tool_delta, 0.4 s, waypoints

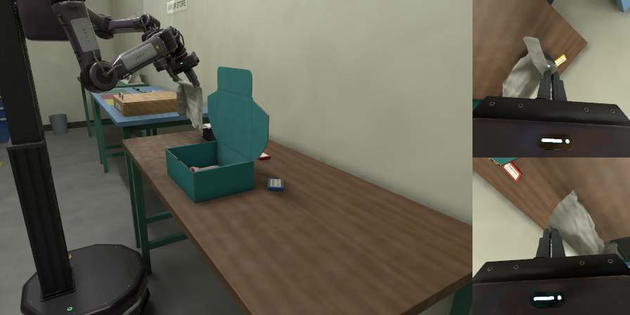R -168 149 1366, 43 87 24, -89 38 24, 2. L -291 149 1592, 44 87 23, 42 -43 80, 3. Base. Camera 446, 0 33 94, 100 0 0

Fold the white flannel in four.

R507503505500501501499 L504494505500501497502 B500500500
